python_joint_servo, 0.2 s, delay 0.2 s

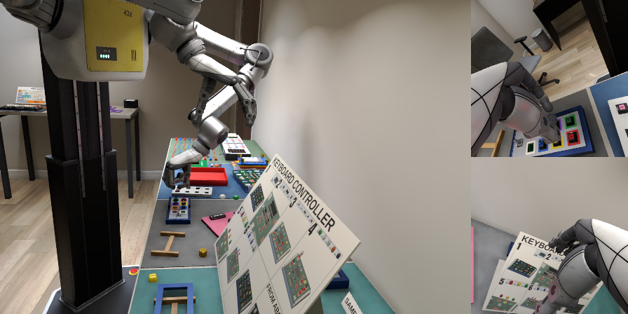R joints 84 58 -83 107 -119 51 -125, 623 -100 355, 5 3 -100, 91 41 6, 104, tips 9 -10 133, 25 112 135, 7 113 135, -11 113 131. L joints 67 39 -114 117 83 -20 -46, 346 44 64, -4 -6 -100, 57 82 -7, 0, tips 18 -40 122, 19 -62 124, 7 -48 75, -11 -45 68. Torso joints 905. Base. Camera 1036 -698 480, -51 81 -28, 84 54 6
right.servo_j([1.467, 1.018, -1.441, 1.862, -2.077, 0.890, -2.174])
right.gripper.move(0.104)
right.move_thumb(0.009, -0.010, 0.133)
right.move_index(0.025, 0.112, 0.135)
right.move_middle(0.007, 0.113, 0.135)
right.move_ring(-0.011, 0.113, 0.131)
left.servo_j([1.177, 0.684, -1.998, 2.043, 1.456, -0.345, -0.795])
left.gripper.move(0.000)
left.move_thumb(0.018, -0.040, 0.122)
left.move_index(0.019, -0.062, 0.124)
left.move_middle(0.007, -0.048, 0.075)
left.move_ring(-0.011, -0.045, 0.068)
torso.move(0.905)
base.move(0.000, 0.000, 0.000)

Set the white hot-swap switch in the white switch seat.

right.servo_j([1.467, 1.019, -1.442, 1.864, -2.078, 0.890, -2.173])
left.servo_j([0.629, 0.941, -1.654, 2.227, 0.618, -0.529, -0.091])
left.move_thumb(0.017, -0.040, 0.122)
left.move_middle(0.006, -0.047, 0.081)
left.move_ring(-0.011, -0.044, 0.071)
